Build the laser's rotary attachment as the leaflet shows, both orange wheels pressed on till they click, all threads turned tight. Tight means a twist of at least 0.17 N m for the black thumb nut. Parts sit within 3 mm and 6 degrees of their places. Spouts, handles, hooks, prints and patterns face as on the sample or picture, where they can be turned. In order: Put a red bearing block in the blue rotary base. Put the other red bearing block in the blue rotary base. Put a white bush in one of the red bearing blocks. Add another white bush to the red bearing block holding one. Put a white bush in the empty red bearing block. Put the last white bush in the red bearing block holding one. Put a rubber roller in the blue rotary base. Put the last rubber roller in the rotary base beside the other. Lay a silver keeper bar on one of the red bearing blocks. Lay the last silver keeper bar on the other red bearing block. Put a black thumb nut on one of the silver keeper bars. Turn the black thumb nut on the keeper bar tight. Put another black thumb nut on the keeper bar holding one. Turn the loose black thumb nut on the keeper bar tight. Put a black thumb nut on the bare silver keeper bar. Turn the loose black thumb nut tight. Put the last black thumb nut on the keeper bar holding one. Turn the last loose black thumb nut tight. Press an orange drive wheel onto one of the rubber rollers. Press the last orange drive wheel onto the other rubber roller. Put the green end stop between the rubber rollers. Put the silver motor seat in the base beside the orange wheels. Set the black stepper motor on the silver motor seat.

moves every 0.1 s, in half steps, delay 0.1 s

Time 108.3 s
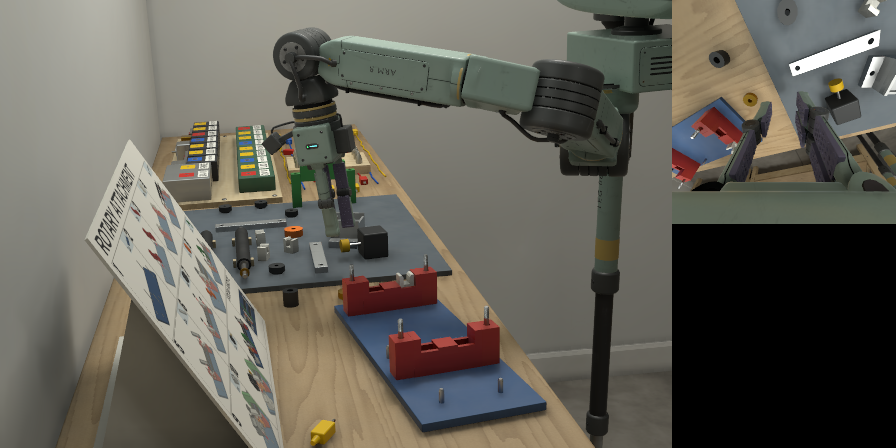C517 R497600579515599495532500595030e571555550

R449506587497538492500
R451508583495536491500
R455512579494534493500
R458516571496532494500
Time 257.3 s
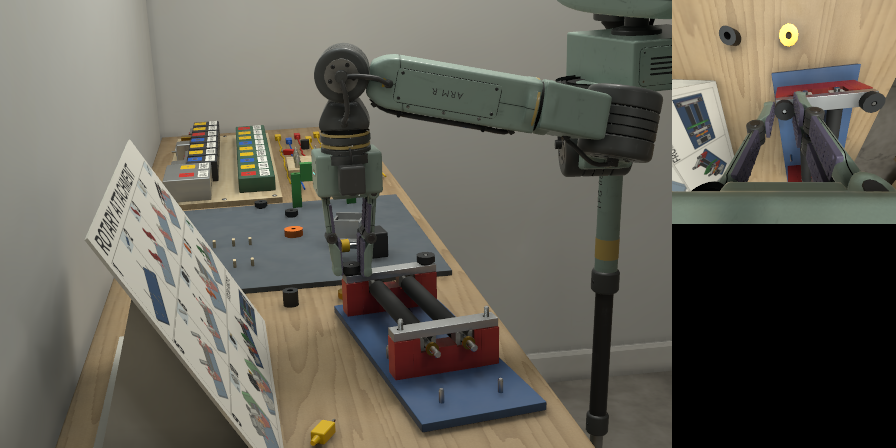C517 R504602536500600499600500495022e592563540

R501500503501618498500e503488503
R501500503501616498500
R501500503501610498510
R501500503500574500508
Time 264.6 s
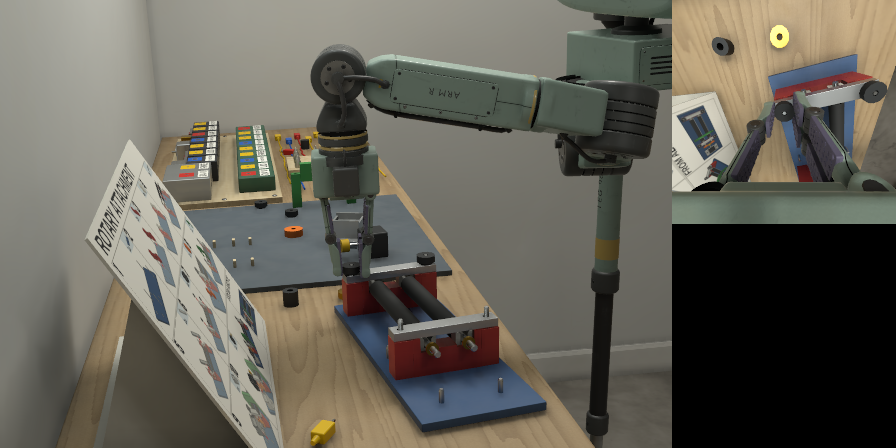C517 R504603536501600500600499500022e591561541

hold
R500500500500504500500
R500500500500510500500
R500500500500528500500
R500500500500542500500
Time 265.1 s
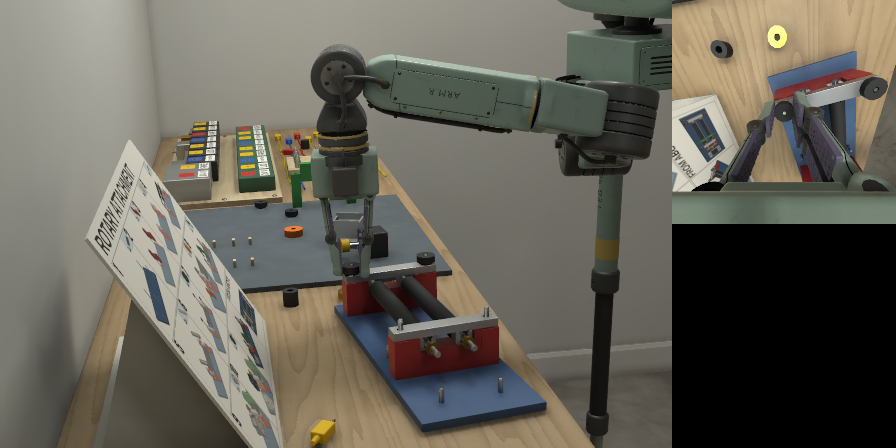C517 R504603536501600500600499493022e591562541

R500500500500534500500
hold
hold
hold
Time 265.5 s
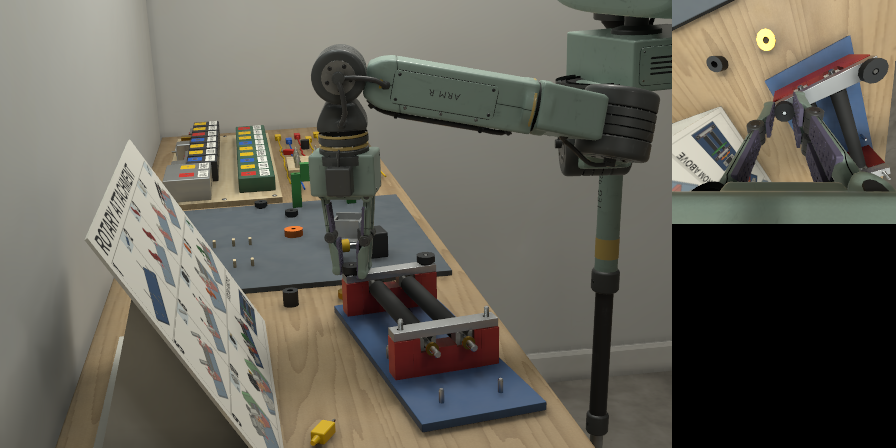C517 R504603536501600500598499479022e591562541

R500500500500502500512
hold
hold
hold
hold
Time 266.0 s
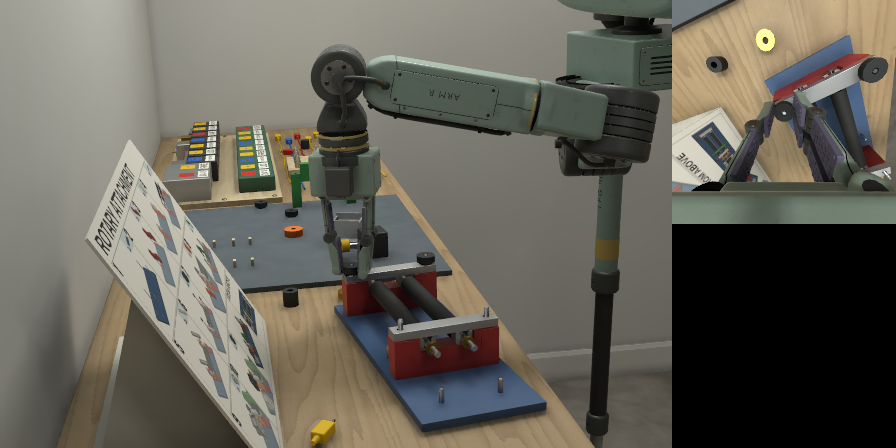C517 R504603536502600500598499478033e591562541

hold
R500486500
R498464504500498500500
R493452521500488500500
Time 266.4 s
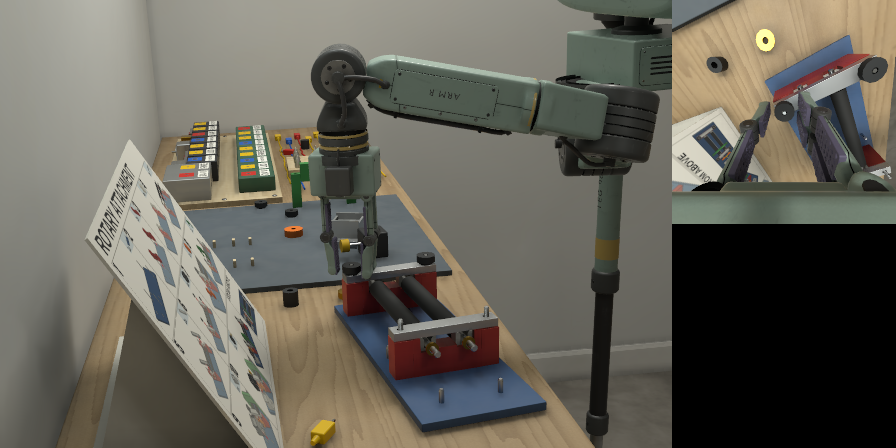C517 R504601536501600500598499478034e591561541

R486462546500474500500
R480480566500466500506
R478492571500462500500
R477498573500460500500
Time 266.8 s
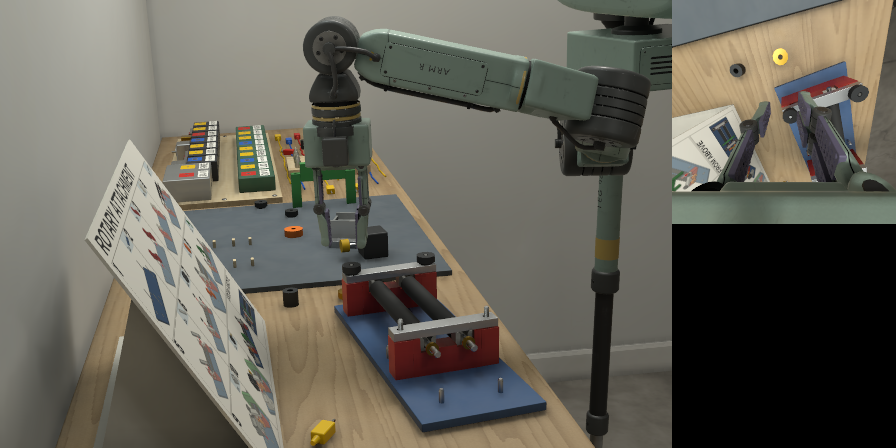C517 R501594547501600500600499497036e587556544

R477502573500462500500
R478506571500462500500
R477506573502460501500
R479504574502460501500
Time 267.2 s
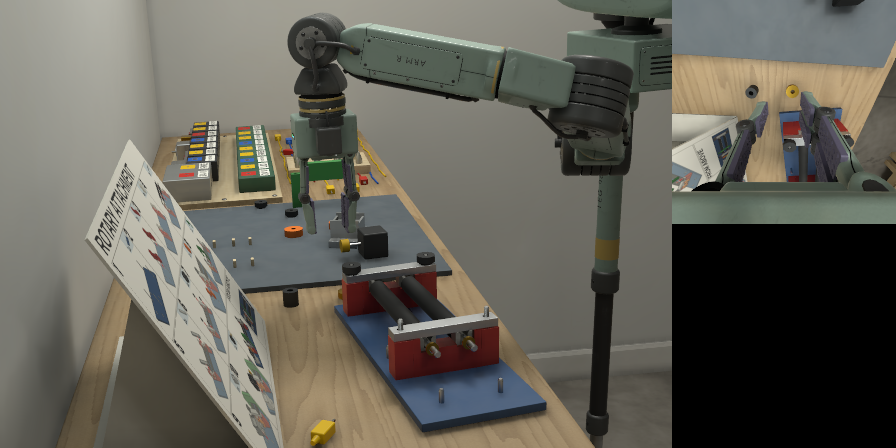C517 R496595562501600500597499525040e582553546

R477504573502462501500
R477506573500462500500
R477506573500460500500
R479504574500460500500e465492520
